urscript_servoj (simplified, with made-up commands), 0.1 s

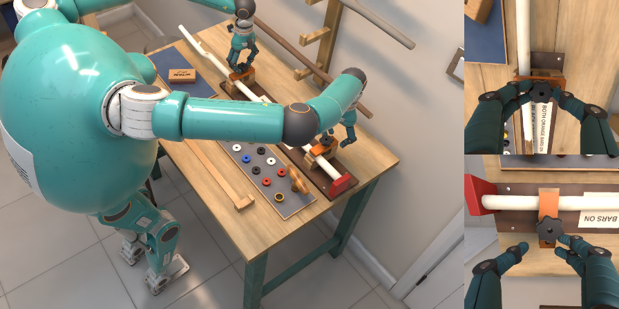R joints 76 70 -79 69 96 -72 -70, 532 -442 854, 1 -1 -100, 10 100 -1, 43, tips 0 -29 145, 12 33 147, -12 28 147. L joints 98 17 -94 50 -78 73 42, 557 -9 853, 0 0 -100, 99 -16 0, 29, tips 0 24 144, 12 -23 146, -12 -23 146. Torso joints 475. Base. Camera -255 -813 1849, 41 44 -80, 72 -69 0
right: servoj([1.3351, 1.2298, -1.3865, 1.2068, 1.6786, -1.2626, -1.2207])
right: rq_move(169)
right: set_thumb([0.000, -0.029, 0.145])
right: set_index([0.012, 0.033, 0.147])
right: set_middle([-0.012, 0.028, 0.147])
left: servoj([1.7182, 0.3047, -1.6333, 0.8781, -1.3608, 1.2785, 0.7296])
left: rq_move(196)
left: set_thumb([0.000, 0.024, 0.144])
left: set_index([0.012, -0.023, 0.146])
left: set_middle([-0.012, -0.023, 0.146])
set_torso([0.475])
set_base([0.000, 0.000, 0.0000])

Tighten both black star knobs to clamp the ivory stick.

right: servoj([1.3357, 1.2343, -1.3869, 1.2123, 1.6746, -1.2608, -1.2183])
right: rq_move(176)
right: set_thumb([0.000, -0.030, 0.146])
right: set_index([0.012, 0.025, 0.145])
right: set_middle([-0.012, 0.028, 0.146])
left: servoj([1.7206, 0.3070, -1.6340, 0.8852, -1.3618, 1.2783, 0.7333])
left: rq_move(226)
left: set_thumb([0.000, 0.001, 0.135])
left: set_index([0.012, -0.004, 0.140])
left: set_middle([-0.012, -0.005, 0.140])
set_base([0.000, 0.000, 0.0001])
